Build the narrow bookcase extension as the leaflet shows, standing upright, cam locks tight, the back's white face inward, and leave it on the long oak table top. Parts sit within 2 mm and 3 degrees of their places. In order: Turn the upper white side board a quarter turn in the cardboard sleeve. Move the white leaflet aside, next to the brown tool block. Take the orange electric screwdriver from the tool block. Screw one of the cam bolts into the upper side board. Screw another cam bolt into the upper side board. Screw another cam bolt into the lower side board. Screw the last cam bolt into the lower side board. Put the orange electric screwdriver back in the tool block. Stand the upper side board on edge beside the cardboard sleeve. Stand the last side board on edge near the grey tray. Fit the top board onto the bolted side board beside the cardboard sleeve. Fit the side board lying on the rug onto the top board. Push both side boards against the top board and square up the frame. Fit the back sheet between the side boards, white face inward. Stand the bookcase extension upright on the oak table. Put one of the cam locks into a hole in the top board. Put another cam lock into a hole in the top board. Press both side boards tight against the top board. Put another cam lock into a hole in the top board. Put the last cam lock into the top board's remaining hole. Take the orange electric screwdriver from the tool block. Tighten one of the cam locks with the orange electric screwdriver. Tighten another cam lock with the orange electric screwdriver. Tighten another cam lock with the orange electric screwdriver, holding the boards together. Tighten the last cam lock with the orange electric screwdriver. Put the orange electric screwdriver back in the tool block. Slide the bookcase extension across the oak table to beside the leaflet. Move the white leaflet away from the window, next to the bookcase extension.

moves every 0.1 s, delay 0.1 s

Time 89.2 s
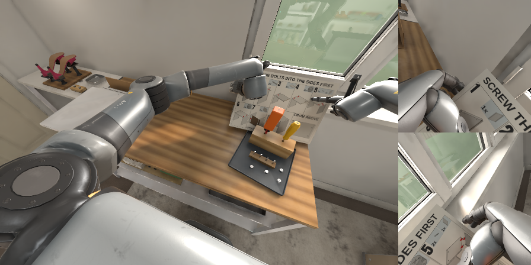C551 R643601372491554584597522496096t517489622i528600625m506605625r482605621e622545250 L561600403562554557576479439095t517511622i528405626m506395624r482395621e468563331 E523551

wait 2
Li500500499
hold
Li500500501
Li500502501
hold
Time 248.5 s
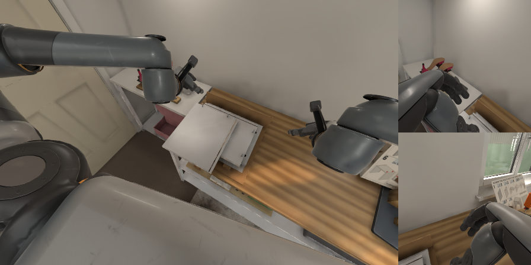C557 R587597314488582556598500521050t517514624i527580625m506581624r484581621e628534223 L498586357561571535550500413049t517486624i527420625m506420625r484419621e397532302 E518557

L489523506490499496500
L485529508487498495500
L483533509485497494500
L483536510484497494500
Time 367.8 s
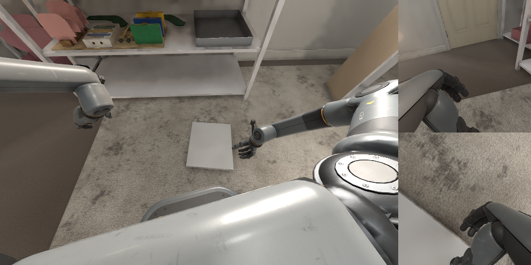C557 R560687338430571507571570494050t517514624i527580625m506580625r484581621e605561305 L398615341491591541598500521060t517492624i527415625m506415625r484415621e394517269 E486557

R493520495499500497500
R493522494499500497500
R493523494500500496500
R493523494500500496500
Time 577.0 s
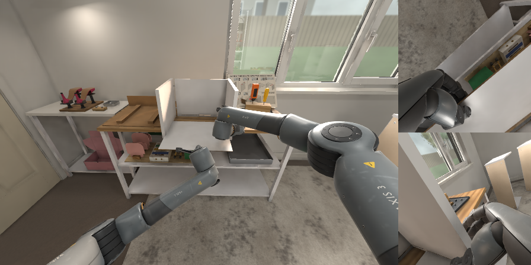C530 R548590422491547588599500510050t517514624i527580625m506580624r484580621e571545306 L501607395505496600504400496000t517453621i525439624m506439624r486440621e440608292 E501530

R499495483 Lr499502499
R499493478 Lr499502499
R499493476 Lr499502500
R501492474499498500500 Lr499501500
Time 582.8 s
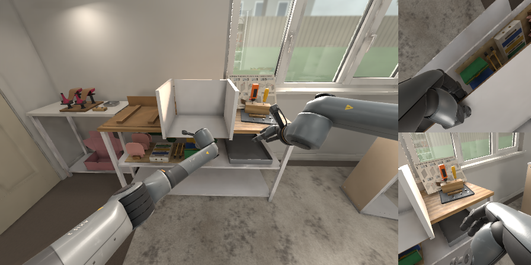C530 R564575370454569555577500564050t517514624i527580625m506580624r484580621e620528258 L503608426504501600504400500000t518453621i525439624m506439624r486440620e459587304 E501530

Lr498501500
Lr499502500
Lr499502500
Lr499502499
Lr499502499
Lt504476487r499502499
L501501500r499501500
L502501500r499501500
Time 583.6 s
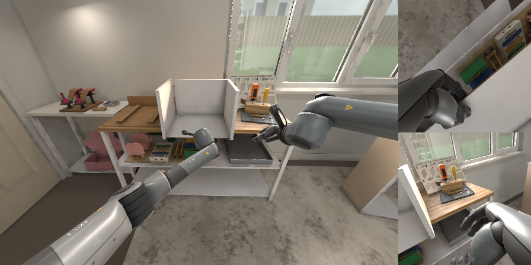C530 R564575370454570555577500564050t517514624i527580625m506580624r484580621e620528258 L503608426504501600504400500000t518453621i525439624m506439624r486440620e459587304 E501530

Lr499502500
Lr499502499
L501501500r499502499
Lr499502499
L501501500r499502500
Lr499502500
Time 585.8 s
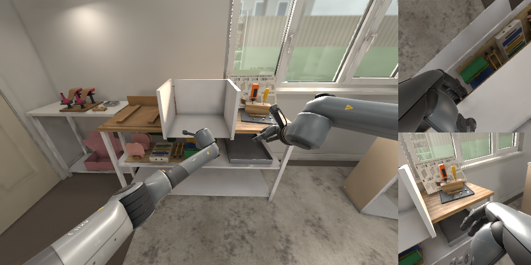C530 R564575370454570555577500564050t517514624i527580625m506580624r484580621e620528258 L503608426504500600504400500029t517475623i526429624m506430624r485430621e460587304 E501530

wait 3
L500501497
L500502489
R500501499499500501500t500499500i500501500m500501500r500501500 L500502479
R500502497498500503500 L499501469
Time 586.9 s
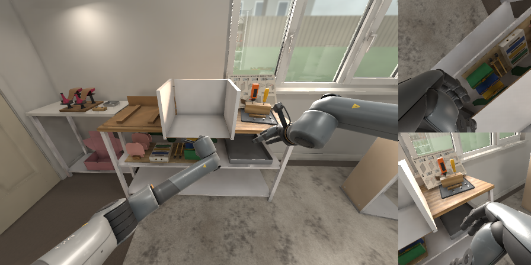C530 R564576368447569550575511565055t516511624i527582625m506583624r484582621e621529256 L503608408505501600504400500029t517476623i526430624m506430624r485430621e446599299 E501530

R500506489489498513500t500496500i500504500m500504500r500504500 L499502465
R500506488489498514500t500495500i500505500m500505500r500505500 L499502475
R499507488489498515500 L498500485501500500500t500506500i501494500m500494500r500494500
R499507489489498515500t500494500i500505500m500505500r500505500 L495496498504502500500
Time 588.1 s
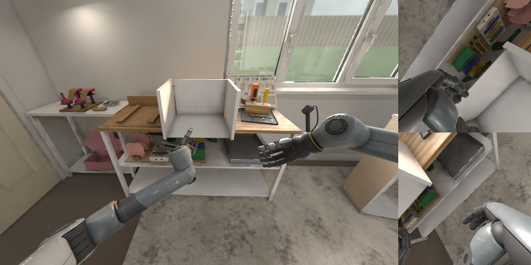C530 R562582352409538516541578547088t517495624i528599625m506599624r483599621e625536248 L489592402524468591501406466056t517489623i527417624m506417624r484417621e422604289 E501530

R498506489490498513500i500503499m500504500r500504500 L481480501512514505500t500511500i501489500m500489500r499489500
R498506490491498512500t500496499i500504499m500505500r500505500 L481482498511515506500t500516500i501484500m500484500r499485500
R499506492493498510500i500502499m500503500 L482485494510516506500t500517499i501487500m500483500r499486500
R500504494495499507500t500497499i500503499m500503500r500503500 L483488490508516507500t500512499i501492500m500488500
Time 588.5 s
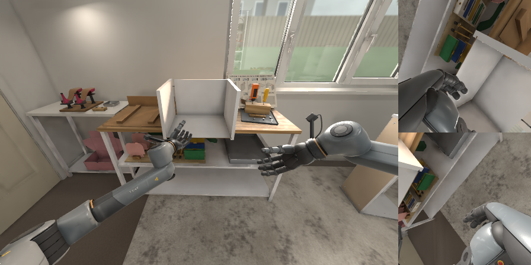C530 R561584347403520509522591535096t517490623i529604624m506604624r482604621e625537248 L481582403546455577499413450079t517501623i528405625m506405624r483405621e408599285 E501530

R500503496496499504500 L484490486506516508500i501494499r499494500
L484492484505516509500r500495500
L484495481503516510500
L483498478501516511500
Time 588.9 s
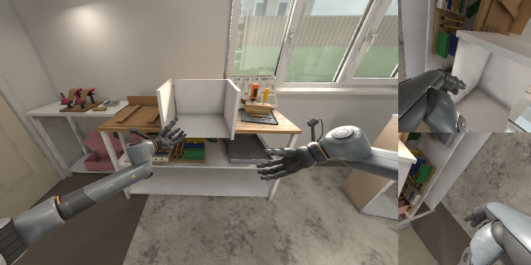C530 R561585345401514507515594530096t517487622i529606623m506607624r482607621e625538248 L475577396567455559496419442096t517512622i529395624m506393625r482395621e394587280 E501530

L481501475500516512500
L480503473498516512500
L478505472496515512500
L477507470495514512500
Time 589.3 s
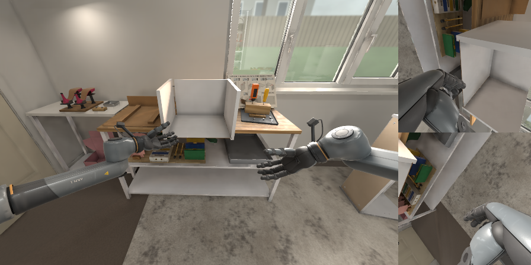C530 R561585345401514507515594530096t517487622i529606623m506607624r482607621e626538248 L468577385586468540495418443096t517512622i529394623m506393625r482393621e384564274 E501530

L477508468494514512500
L475508466493514512500
L473509465491513513500
L472509464490512513500
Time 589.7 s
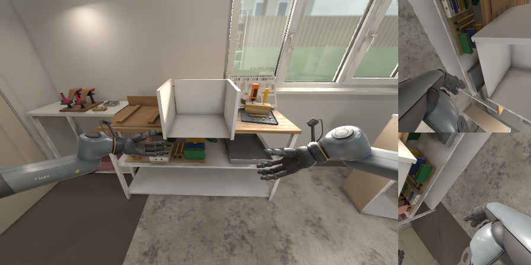C530 R561585345401514507515594530096t517487622i529606623m506607624r482607621e625538248 L459580370596486523499413451096t517512622i529394623m506393625r482393621e380549265 E501530

L473509465490511512500
L476508468491510511500
L480507474492508509500
L485506481494506507500
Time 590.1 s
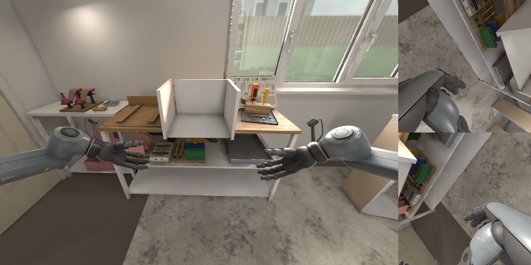C530 R561585345401514507515594530096t517487622i529606623m506607624r482607621e626538248 L447583355600505508508407464096t517512622i529394623m506393625r482393621e379542256 E501530

L491504488497504505500
hold
L500502499
hold
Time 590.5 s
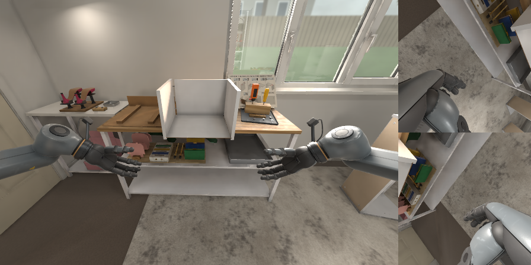C530 R561585345401514507515594530096t517487622i529606623m506607624r482607621e626538248 L443585348599513502513406469096t517512622i529394623m506393625r482393621e378541253 E501530

hold
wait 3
Lt502499500i500499500
Lt527482503i501492497m500494499r500499499
Lt554453493i502482490m500480496r499489496
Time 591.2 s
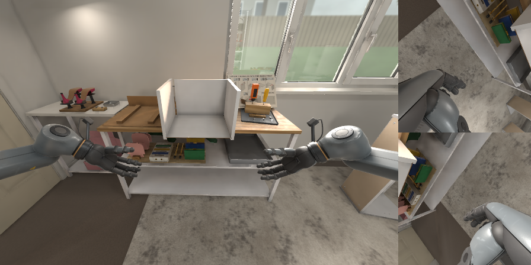C530 R561585345401514507515594530096t517487622i529606623m506607624r482607621e625538248 L443585348599513502513406468096t518512622i529393623m506393624r482393621e378541253 E501530

Lt558424474i504468478m500467488r498476488
Lt529410456i503471477m500466484r497472483
Lt494426458i502481484m500478485r498480486
Li501493493m500490491r499490492
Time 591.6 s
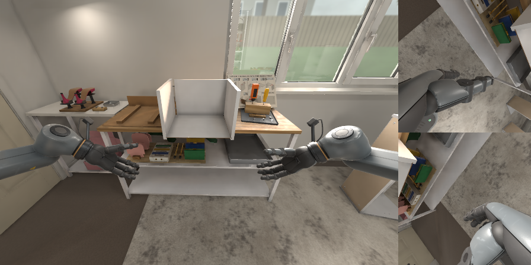C530 R561585345401514507515594530096t517487622i529606623m506607624r482607621e625538248 L443585348599513502513406469052t583429592i532364604m506357612r479368608e378541253 E501530

Lt482482490i500496496m500493493r499492492
Lt490493497i500497496m500494494r499493493
Rt503501501i500501500 Lt494496498i500497496
Rt528518503i501510496m500506499r500502499 Lt496497499
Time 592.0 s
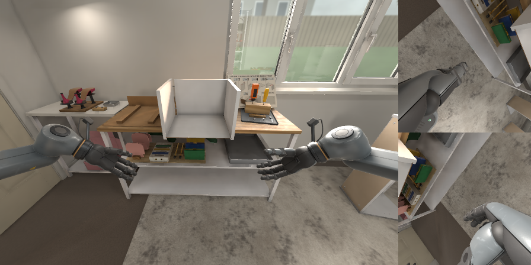C530 R561585345401514507515594530096t517487622i529607623m506607624r482607621e625538248 L443585348599513502513406468029t561399575i533359599m506348602r478357598e378541253 E501530

Rt554548493i502522487m500520496r499511496 Li500496495
Rt558576474i503530479m500531489r498518492
Rt528590456i503527478m500536480r497531480 Lt501500500
Rt493575458i502520482m500526482r498522485 Lt501500500i500498497
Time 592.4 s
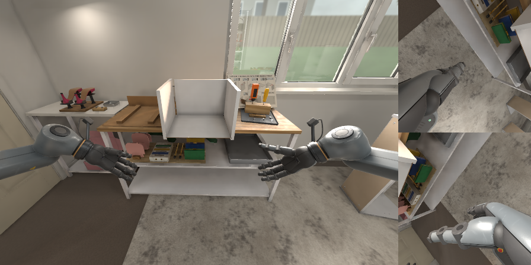C530 R561585345401514507515594530072t578541610i532629610m506631618r481621616e625538248 L443585348599513502513406468028t558397574i533358598m506347601r478356597e378541253 E501530

Ri501508491
Ri501505494m500506494r499508492 Lt501500500
Rt489507497 Lt499500500i500498498
R500500500 L500500500i500497496
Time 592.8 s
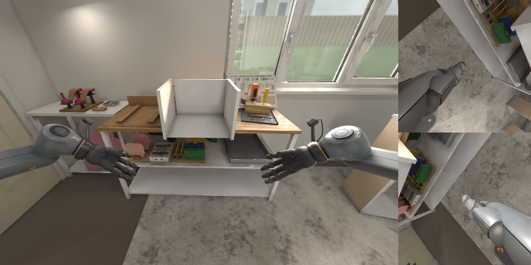C530 R561585345401514507515594530029t563600576i533640600m506652602r478641600e625538248 L443585348599513502513406468028t560398574i533359599m506347601r478356597e378541253 E501530

R500497500t496502499e499493499 L500497500i500498497e501493501
R500492500e499488499 L500492500t495498500i500498497e501488501
R499486500i500503496e500484499 L500486500t498499500e500484500
R500483499e500481499 L500483499e500481500
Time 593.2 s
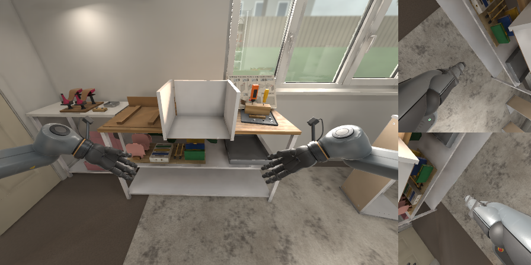C530 R561585345401514507515594530027t558603574i533640600m506653601r478644597e625538248 L443585349599513502513406469027t558397574i533358598m506347601r478356597e379541253 E501530

R500479500e500479498 L500479500i500498498e500479500
R500476500e500479498 L500476500e500479500
R500478500e500479498 L500478500i500498497e500479500
R500481500e500479499 L500481500i500498497e500479500
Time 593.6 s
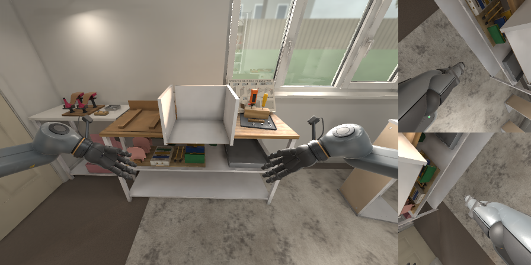C530 R561584345401514507515594530027t558603574i533641599m506653601r478644597e625539248 L443584348599513502513406469028t558397574i533357597m506347601r478356597e378541253 E501530

R500481500e500479499 L500481500i500499498e500479500
R500481500e500479499 L500481500i500501501e500479500
R500480500e500479499 L500480500e500479500
R500481500e500479499 L500481500e500479500
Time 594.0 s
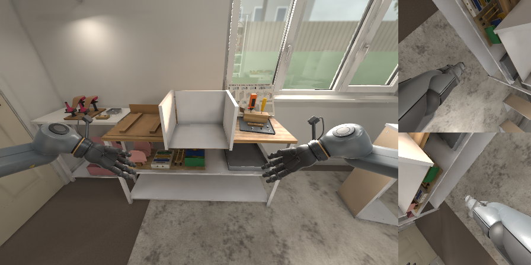C530 R561584345401514507515594530027t558603574i533641599m506653601r478644597e625539248 L443584349599513502513406469028t558397574i533357596m506347601r478356597e379541253 E501530

R500481500e500479499 L500481500e500479500
R500480500e500479499 L500480500e500479500
R500481500e500479499 L500481500e500479500
R500481500e500479499 L500481499e500479500
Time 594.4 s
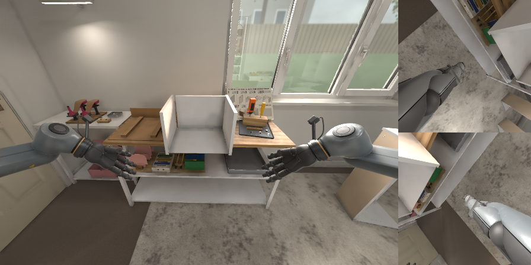C530 R561583345401514507515594530027t558603574i533641599m506653601r478644597e625539248 L443583349599513502513406468028t558397574i533358597m506347601r478356597e378542253 E501530

R500481500e500479499 L500480499e500478500
R500480500e500478499 L500479500e500478500
R500480500e500478499 L500480500e500478501
R500479500e500477499 L500480500e500478501
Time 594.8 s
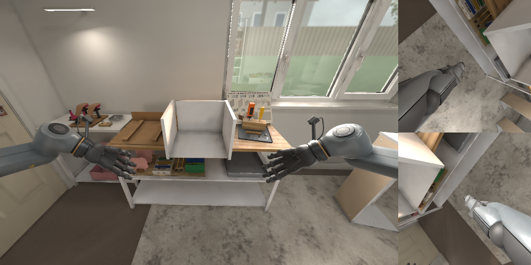C530 R561584345401514507515594530027t558603574i533641599m506653601r478644597e625539248 L443583349599513502513406468028t558397574i533358597m506347601r478356597e378542253 E501530

R500480500e500477499 L500480500e500477500
R500479500e500477499 L500479500e500477500
R500480499e500477499 L500480500e500477500
R500484499e500477500 L500485499e500478501
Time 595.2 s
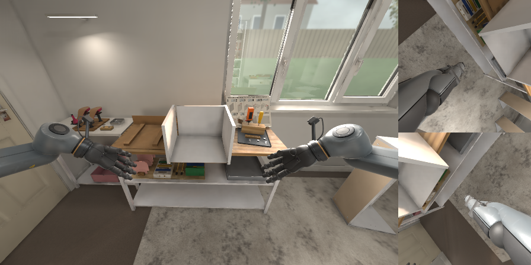C530 R561584345401514507515594530027t558603574i533641599m506653601r478644597e625539248 L443584349599513502513406468028t558397574i533358597m506347601r478356597e378542253 E501530

R500490500e500483500 L500490500e501483501
R500495501e500492500 L500495500
R500499501
hold
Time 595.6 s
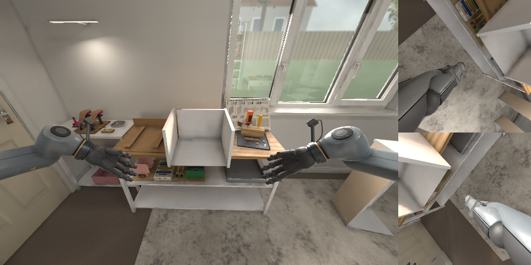C530 R561586345401514507515594530027t558603574i533641599m506653601r478644597e625538249 L443586349599513502513406468028t558397574i533358597m506347601r478356597e379541253 E501530

hold
hold
B502500500
B507500500
B516500500
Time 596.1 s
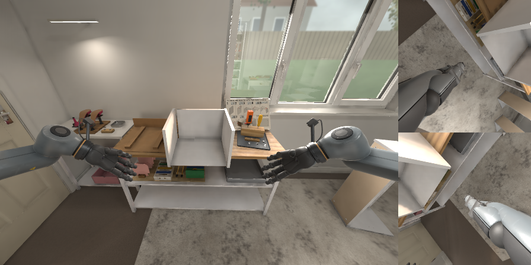C530 R561586345401514507515594530027t558603574i533641599m506653601r478644597e625538249 L443585349599513502513406468028t558397574i533358597m506347601r478356597e379540253 E501530

R500502502 L500502502499500500500 B525500500
B533500500
B539500500
B546500500
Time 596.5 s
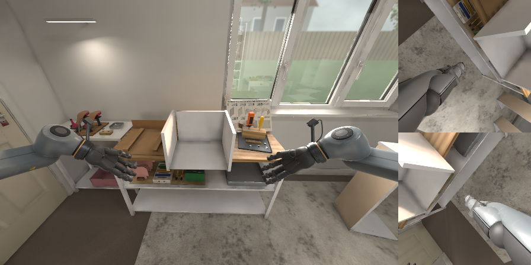C530 R561585345401514507515594530027t558603574i533641599m506653601r478644597e625538249 L443585349599513502513406469028t558397574i533358597m506347601r478356597e379540253 E501530

B552500500
B558500500
B562500500
B566500500
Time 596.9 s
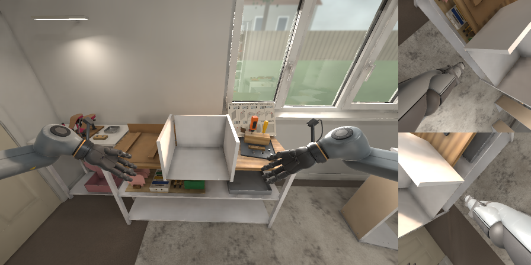C530 R561585345401514507515594530027t558603574i533641599m506653601r478644597e625538249 L443585349599513502513406469028t558397574i533358597m506347601r478356597e379541254 E501530

B568500500
B570500500
B570500500
B570500500
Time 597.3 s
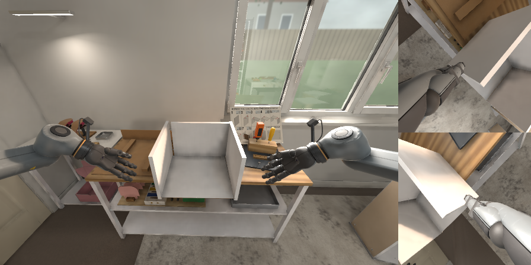C530 R561586345401514507515594530027t558603574i533641599m506653601r478644597e625538249 L443585348599513502513406469028t558397574i533358597m506347601r478356597e379540253 E501530

B569500500
B566500500
B562500500
B557500500
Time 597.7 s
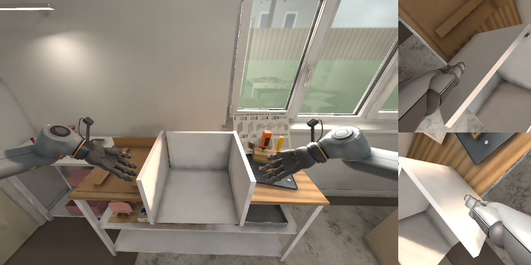C530 R561586345401514507515594530027t558603574i533641599m506653601r478644597e625538248 L443586348599513502513406469028t558397574i533358597m506347601r478356597e379540253 E501530

B552500500
B546500500
B539500500
B532500500
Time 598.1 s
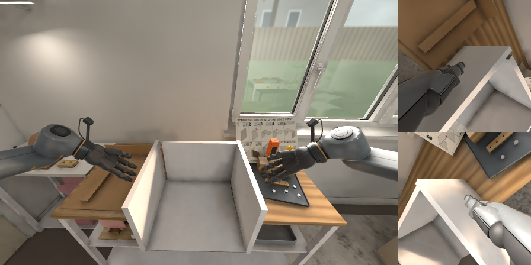C530 R561586345401514507515594530027t558603574i533641599m506653601r478644597e625538248 L443586348599513502513406469028t558397574i533358597m506347601r478356597e379540253 E501530

B524500500
B516500500
B507500500
hold
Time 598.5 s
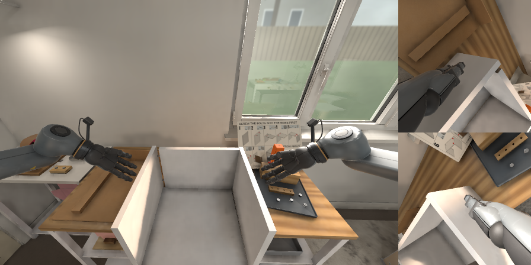C530 R561586345401514507515594530027t558603574i533641599m506653601r478644597e625538248 L443586348599513502513406469028t558397574i533358597m506347601r478356597e379540252 E501530

hold
hold
hold
hold
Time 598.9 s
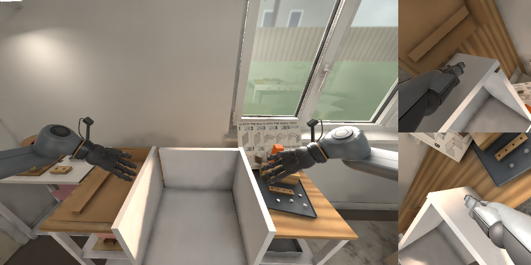C530 R561585345401514507515594530027t558603574i533641599m506653601r478644597e625538249 L443585349599513502513406469028t558397574i533358597m506347601r478356597e379540254 E501530

hold
hold
E500501
E500512
